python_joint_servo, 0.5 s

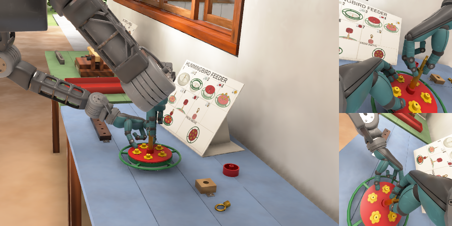R joints 33 31 -65 96 44 -63 -5, 432 -65 114, -13 -24 -96, 48 84 -27, 9, tips 14 33 125, 24 57 126, 6 56 125, -10 42 57. L joints -3 15 -35 80 73 -14 -8, 432 -17 56, 2 -78 -63, -99 5 -10, 52, tips 16 -13 124, 24 -80 125, 7 -80 125, -10 -40 66. Torso joints 551. Base. Camera -281 -1199 640, 54 78 -32, 83 -55 6
right.servo_j([0.570, 0.542, -1.141, 1.674, 0.768, -1.107, -0.081])
right.gripper.move(0.009)
right.move_thumb(0.014, 0.033, 0.125)
right.move_index(0.024, 0.057, 0.126)
right.move_middle(0.006, 0.056, 0.125)
right.move_ring(-0.010, 0.042, 0.057)
left.servo_j([-0.046, 0.260, -0.611, 1.402, 1.274, -0.251, -0.136])
left.gripper.move(0.052)
left.move_thumb(0.016, -0.013, 0.124)
left.move_index(0.024, -0.080, 0.125)
left.move_middle(0.007, -0.080, 0.125)
left.move_ring(-0.010, -0.040, 0.066)
torso.move(0.551)
base.move(0.000, 0.000, 0.000)

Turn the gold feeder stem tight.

right.servo_j([0.332, 0.411, -0.948, 1.757, 0.189, -1.417, 1.031])
right.gripper.move(0.000)
right.move_thumb(0.017, 0.047, 0.120)
right.move_index(0.022, 0.047, 0.123)
right.move_middle(0.006, 0.049, 0.122)
right.move_ring(-0.010, 0.042, 0.056)
left.servo_j([-0.050, 0.257, -0.616, 1.382, 1.270, -0.248, -0.141])
left.gripper.move(0.049)
left.move_thumb(0.007, -0.015, 0.124)
left.move_index(0.024, -0.081, 0.125)
left.move_middle(0.004, -0.077, 0.125)
left.move_ring(-0.010, -0.041, 0.066)
